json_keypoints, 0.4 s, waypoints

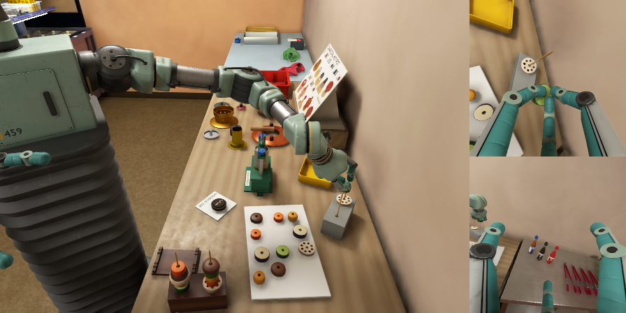R 500 -6 506, 63 77 -7, 76 -63 -14, 142, tips 0 -82 147, 71 41 147, -71 41 147. L 446 720 206, 9 64 -76, 17 74 65, 8, tips 0 14 147, 12 -4 146, -10 -2 145. Base. Camera 886 129 764, -73 38 -57, 47 88 -2
{"right": {"points": [424.2, -99.0, 514.6, 437.8, 45.1, 517.0, 561.5, -57.3, 494.9], "thumb": [0.0, -81.8, 146.7], "index": [70.7, 40.8, 146.7], "middle": [-70.7, 40.8, 146.7]}, "left": {"points": [435.1, 642.9, 297.4, 448.0, 730.6, 215.3, 443.2, 709.5, 196.9], "thumb": [0.0, 13.7, 146.8], "index": [11.7, -4.1, 145.9], "middle": [-10.3, -2.3, 145.4]}, "base": [0.0, 0.0, 0.000]}

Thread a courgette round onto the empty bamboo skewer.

{"right": {"points": [424.8, -98.1, 514.4, 438.4, 46.1, 516.8, 562.1, -56.3, 494.8]}, "left": {"points": [436.8, 643.2, 293.2, 448.9, 733.8, 213.2, 442.0, 705.9, 189.3], "thumb": [0.0, 13.8, 146.8], "index": [11.7, -10.1, 147.0], "middle": [-14.4, -14.5, 148.5]}, "base": [0.1, 0.3, 0.000]}
